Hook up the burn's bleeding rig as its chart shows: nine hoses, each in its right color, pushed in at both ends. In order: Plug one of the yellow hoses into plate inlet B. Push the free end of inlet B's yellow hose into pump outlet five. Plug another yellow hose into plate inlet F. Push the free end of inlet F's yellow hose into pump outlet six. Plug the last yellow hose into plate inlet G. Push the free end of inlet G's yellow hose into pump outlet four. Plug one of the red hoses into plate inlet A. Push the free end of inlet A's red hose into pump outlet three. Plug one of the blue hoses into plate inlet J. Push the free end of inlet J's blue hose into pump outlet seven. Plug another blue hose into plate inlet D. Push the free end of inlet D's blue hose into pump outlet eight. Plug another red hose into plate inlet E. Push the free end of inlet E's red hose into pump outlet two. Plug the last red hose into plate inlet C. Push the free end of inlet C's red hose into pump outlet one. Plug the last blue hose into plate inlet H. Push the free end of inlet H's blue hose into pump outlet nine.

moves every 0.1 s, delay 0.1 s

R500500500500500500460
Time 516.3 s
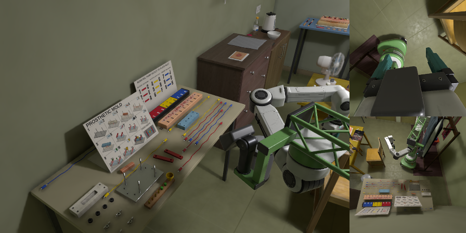C535 R676710493501600500582499557094e596663513

R503497502501500498460
R509493504502500495460
R518485509503499491500
R526477514505499486500
R534466519508500481460
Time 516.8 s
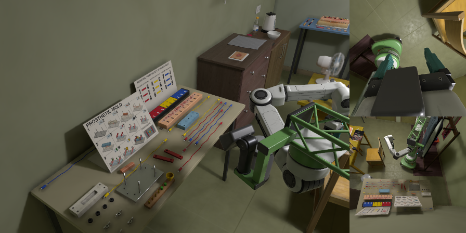C535 R680707495508600503582492557087e596663513

R541455523511501477460
R543446523513502475460e501492498
R541440522514503474466e500491497
R538434521515504474500e501493498
R535430518516504474500e502493498
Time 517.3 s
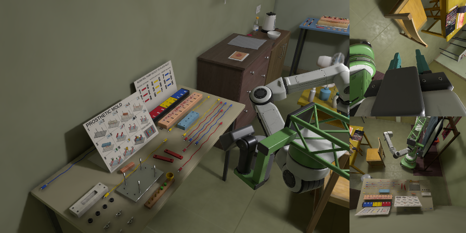C535 R701681507548585521570449549042e597659512

R531428514517505475500e502493498
R526428511518506477500e503494499
R521425507519506477500e502495499
R517421503521507476500e502497499
R512421499523508477500e502499500
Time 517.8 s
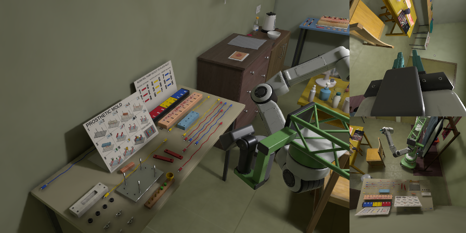C535 R717638514583542536538409517026e599655511

R506423495525508478500e502501501
R500428492526507479500e501502501
R495434489527506480500e501506502
R491441486529506481500e500509503
R487450485531505483500e497513504
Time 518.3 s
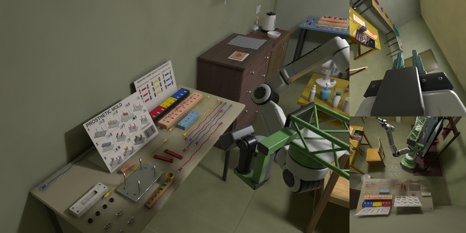C535 R717599510595490531501405469026e600655511

R483463485532504485500e494516504
R481475486533502487500e490519504
R481488488533499489500e486518502
R482499490533497490500e480518500
R482508493533494491500e474513496
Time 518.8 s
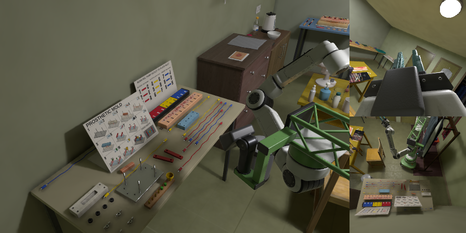C535 R708585503589455510480442421026e596663512

R484515494532491492500
R486518496531488492500
R487518498530486492500
R488514499528484492500
R487510500527481491500
